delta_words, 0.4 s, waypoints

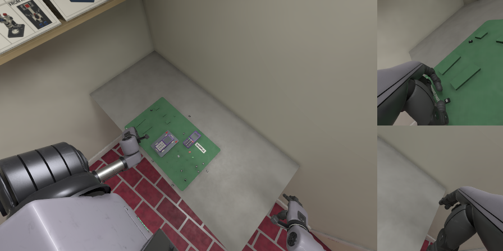R 415 758 -89, 0 100 0, 70 0 71, 96, tips 15 -12 123, 26 105 124, 5 106 125, -16 106 122, -40 102 103. L -311 858 277, 4 100 3, 56 0 -83, 9, tips 15 -30 108, 22 -63 110, 5 -43 74, -11 -40 66, -27 -38 60. Base. Head 45 68. Camera 889, 0 92 38, 100 0 0

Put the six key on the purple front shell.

R right 0t500500500i500500500m500500500r500500500 L down 23 close 2t501500500i500503500m500500501r500501500l500501500 B500500500
